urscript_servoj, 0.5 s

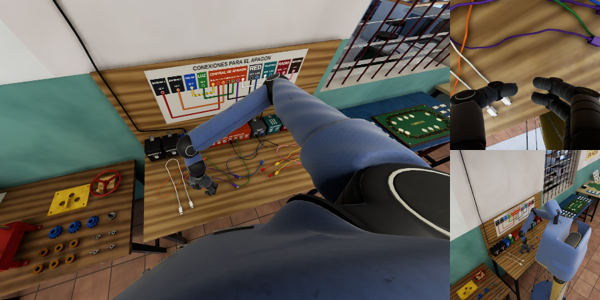R joints 74 23 -109 124 -77 -26 -44, 458 -22 73, -1 0 -100, -58 -82 0, 24, tips 0 -24 159, 15 23 160, -15 22 160. Torso joints 878. Base. Head -20 54. Camera 126 -30 883, 55 -20 -81, -34 -94 0
servoj([1.2951, 0.3952, -1.9021, 2.1594, -1.3431, -0.4503, -0.7739])
rq_move(215)
set_thumb([0.000, -0.024, 0.159])
set_index([0.015, 0.023, 0.160])
set_middle([-0.015, 0.022, 0.160])
set_torso([0.878])
set_base([0.000, 0.000, 0.0000])
set_head([-0.3492, 0.9438])

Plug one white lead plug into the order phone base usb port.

servoj([1.3343, 0.1087, -1.9752, 2.0255, -1.2741, -0.3792, -1.2683])
rq_move(214)
set_index([0.015, 0.022, 0.160])
set_torso([0.879])
